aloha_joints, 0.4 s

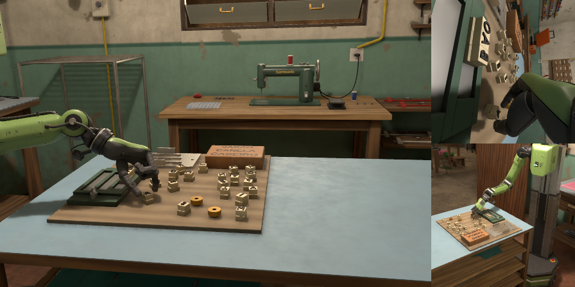R joints -2 23 98 -44 -31, 525 -364 45, 32 -63 -71, 89 46 0, 15, tips 15 26 124, 15 68 125, 7 43 74, -10 40 66. Torso joints 783. Base. Camera 576 -1283 407, 12 95 -27, 99 -13 -3
[-0.032, 0.401, 1.710, -0.763, -0.536, 0.16, 0.015, 0.026, 0.124, 0.015, 0.068, 0.125, 0.007, 0.043, 0.074, -0.010, 0.040, 0.066, 0.783, 0.000, 0.000, 0.000]

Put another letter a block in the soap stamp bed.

[-0.040, 0.393, 1.678, -0.705, -0.564, 0.16, 0.015, 0.026, 0.124, 0.015, 0.068, 0.125, 0.007, 0.043, 0.074, -0.010, 0.040, 0.065, 0.783, 0.000, 0.000, 0.000]
